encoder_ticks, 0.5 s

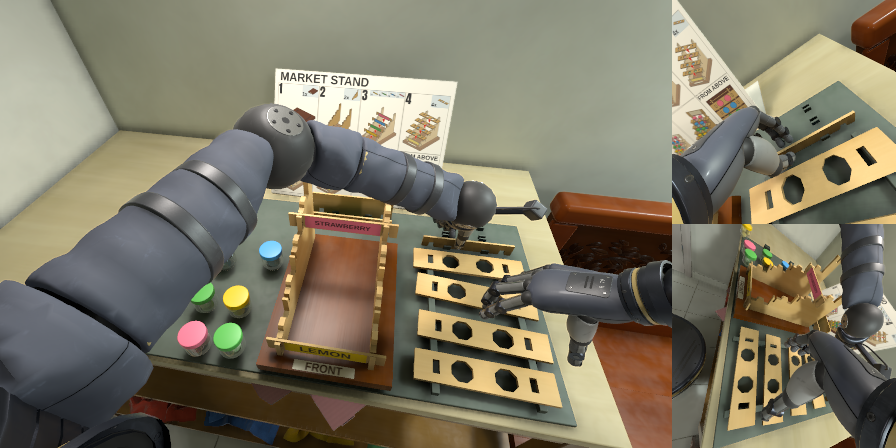R joints 88 62 -93 123 97 -50 -18, 421 -140 937, 0 0 -100, 26 97 0, 96, tips 15 -12 123, 21 106 124, 4 106 125, -13 107 122, -28 104 102. L joints 92 2 -119 68 -120 55 -79, 660 -35 840, 4 -12 -99, -98 -22 -1, 14, tips 15 -32 124, 24 -61 126, 6 -61 125, -10 -40 66, -22 -40 59. Torso joints 661. Base. Head 22 46. Camera 125 30 1374, 64 26 -72, 38 -93 0
3046,2753,988,3450,3150,1474,1846,96,15,-12,123,21,106,124,4,106,125,-13,107,122,-28,104,102,3091,2073,696,2826,679,2678,1146,14,15,-32,124,24,-61,126,6,-61,125,-10,-40,66,-22,-40,59,661,0,0,2048,2299,2571

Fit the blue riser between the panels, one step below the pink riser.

3046,2753,988,3450,3150,1474,1846,96,15,-12,123,21,106,125,4,106,125,-13,107,122,-28,104,102,3088,2072,693,2825,675,2677,1150,5,15,-37,124,24,-56,126,6,-56,125,-10,-40,66,-21,-40,59,661,0,0,2048,2298,2571
